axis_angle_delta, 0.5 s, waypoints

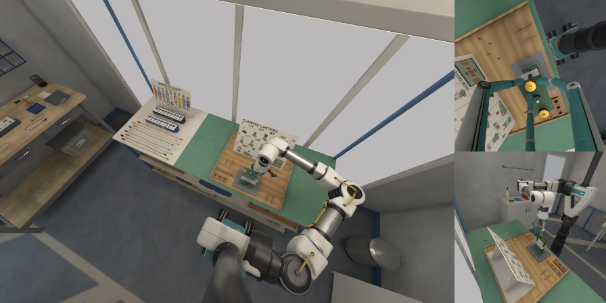R 415 -13 205, 0 1 -100, -59 81 1, 31, tips 0 -22 199, 19 11 199, -19 11 199. Base. Camera 37 21 1137, 43 20 -88, 42 -91 0

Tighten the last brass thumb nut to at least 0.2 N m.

position: 0.0 0.0 0.1; rotation: 0.00 0.00 1.00 71.4; gripper: 3.2; thumb: 0.0 0.0 0.0; index: 0.0 0.0 0.0; middle: 0.0 0.0 0.0
base: 0.0 0.0 0.0
